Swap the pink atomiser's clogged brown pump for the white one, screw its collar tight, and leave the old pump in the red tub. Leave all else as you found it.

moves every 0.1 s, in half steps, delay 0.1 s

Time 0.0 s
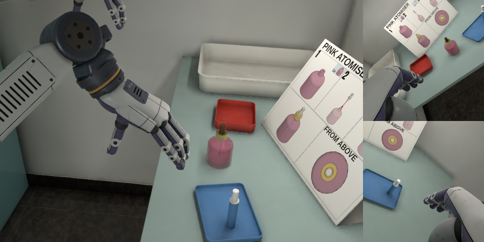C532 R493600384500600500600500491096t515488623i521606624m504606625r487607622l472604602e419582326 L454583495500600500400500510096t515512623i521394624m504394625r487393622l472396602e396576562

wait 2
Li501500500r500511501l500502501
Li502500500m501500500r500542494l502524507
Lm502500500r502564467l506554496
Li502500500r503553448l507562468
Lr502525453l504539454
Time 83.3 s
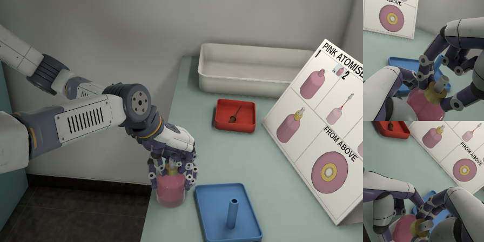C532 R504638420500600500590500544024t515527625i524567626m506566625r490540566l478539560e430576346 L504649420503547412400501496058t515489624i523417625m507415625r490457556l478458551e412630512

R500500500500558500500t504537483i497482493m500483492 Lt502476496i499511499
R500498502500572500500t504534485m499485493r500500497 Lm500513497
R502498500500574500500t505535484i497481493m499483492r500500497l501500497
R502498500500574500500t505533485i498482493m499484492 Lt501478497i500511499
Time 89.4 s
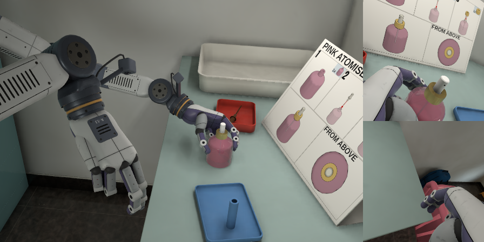C532 R482613374500600500566500425079t515500624i524594625m507594625r490540566l479539559e419564324 L535649456526547416405500470059t515490624i523416626m506415625r490457556l478458551e420622514

Lt501510500i500490500m500490500r500501502l500501501
Lt501511500i500493500m500492500r500503504l500501503
Lt500507500m500496500r500502506l501503504
Li501498500m500499500r500501504l501501505
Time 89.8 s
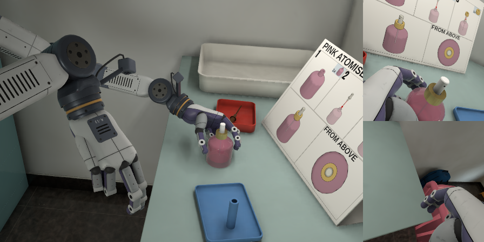C532 R482613374500600500566500425079t515500624i524594625m507594625r490540566l479539559e419564324 L535649456526547416405500470077t516499625i523407626m506406625r490458558l478459552e420621514

L497498506t500511499i500490500m500488501
L495492517m500488500r500500502l500500503
L489482537i500492499r500500502
L482470556t500503499i500496498r500500502l500500502
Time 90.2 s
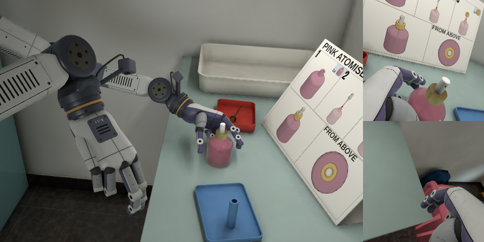C532 R482613374500600500566500425079t515500624i524594625m507594625r490540566l479539559e419564324 L535648457526547416405500470096t515510624i523398626m506397626r490460562l479461557e420621515

L478458567m500499500r500500502
L477448571r500500502l501500502
L480438567r500500502
L481434560e482468558
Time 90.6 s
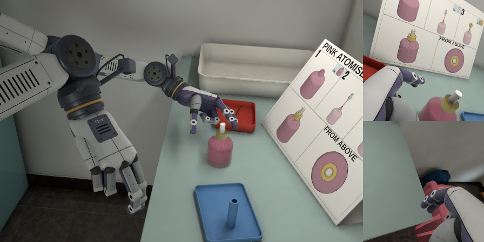C532 R482613374500600500566500425079t515500624i524594625m507594625r490540566l479539559e419564324 L531640470527547416405500470096t516512623i523398625m506394625r490460565l478461559e415619526

L486440546500502500500
L490458531
L495480515
L499490504
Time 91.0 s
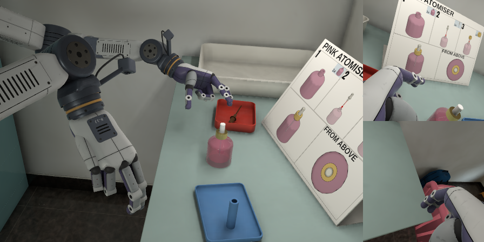C532 R482612374500600500566500425079t515500624i524594625m507594625r490540566l479539559e419564324 L528629480526547416404500471096t516512623i523398625m506393625r490460566l479461560e412614535

L500498500
hold
hold
hold
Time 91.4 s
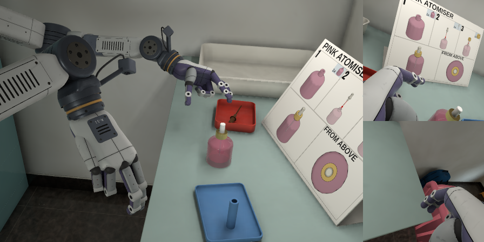C532 R482613374500600500566500425079t515500624i524594625m507594625r490540566l479539559e419564324 L527628480526547415404500471096t516512623i523398625m506393625r490460566l479461560e412614535

hold
hold
hold
hold
